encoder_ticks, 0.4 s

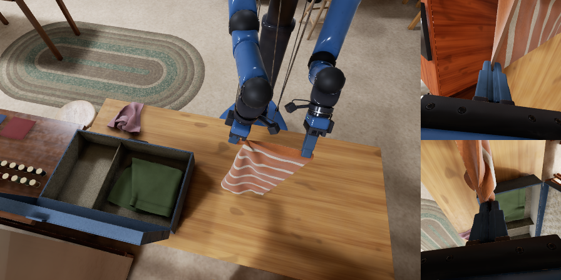R joints -16 70 36 -11 -105 103, 740 -75 470, 7 -17 -98, 100 0 7, 5. L joints -7 36 95 -5 -89 95, 733 154 467, 67 0 -74, -74 0 -67, 3. Torso joints 841. Base. Camera 1132 -40 1170, -46 -13 -88, -25 97 -1
1872,2849,2452,1924,857,3221,5,1969,2457,3127,1996,1036,3130,3,841,0,0,2048

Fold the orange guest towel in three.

1879,2801,2546,1920,913,3216,0,1971,2479,3070,1997,1099,3132,0,841,0,0,2048
